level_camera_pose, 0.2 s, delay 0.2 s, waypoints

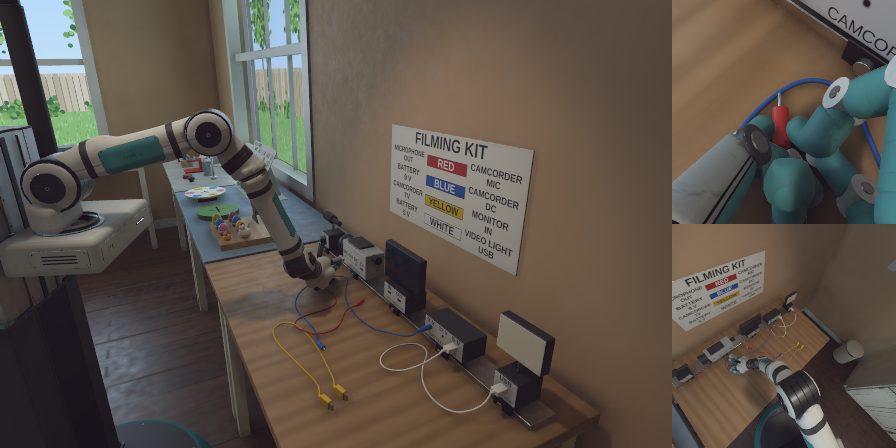R -34 633 1220, 30 58 76, 37 66 -65, 22, tips 0 24 109, 26 -8 108, 6 7 147, 16 -19 81, -13 -6 150. Base. Camera 649, -1 34 94, 100 2 0
R491658555530558576537566435022t500500500i500500500m500500500r500500500l500500500 B500500500

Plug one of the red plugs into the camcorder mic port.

R491658555531558576537566435019t500504491m492492494r497502512l504505498 B500501500
